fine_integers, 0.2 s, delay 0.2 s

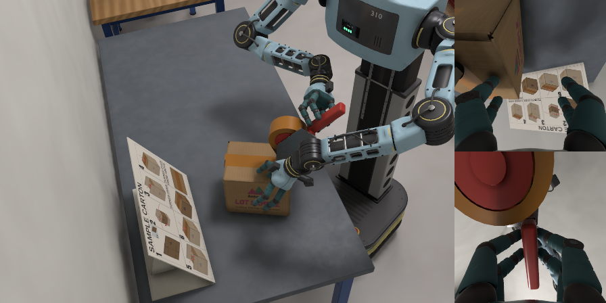R 417 76 1143, 81 59 0, -47 65 -60, 15, tips 17 -17 130, 19 15 130, -19 17 131, -19 -14 130. L 599 30 978, 33 -50 -80, 80 60 -4, 95, tips 18 56 131, 19 -56 131, -19 -55 131, -19 56 131. Base. Camera 1220 618 2192, -41 -49 -77, -70 71 -7
41731,7566,114301,-9316,12634,-46,1495,1691,-1654,12986,1857,1461,13023,-1857,1689,13077,-1857,-1445,12976,59874,3027,97801,11286,22980,-4256,9543,1846,5580,13135,1857,-5583,13139,-1857,-5520,13114,-1857,5561,13130,0,0,0

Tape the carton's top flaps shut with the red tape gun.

37369,13450,112092,-10481,11670,-1478,18,1781,810,11792,1957,-2169,10453,-1757,-1951,10863,-1757,2102,10588,59845,3072,96646,11476,22855,-3737,9522,1818,5590,13142,1857,-5553,13240,-1857,-5558,13106,-1857,5597,13122,1,-3,-1
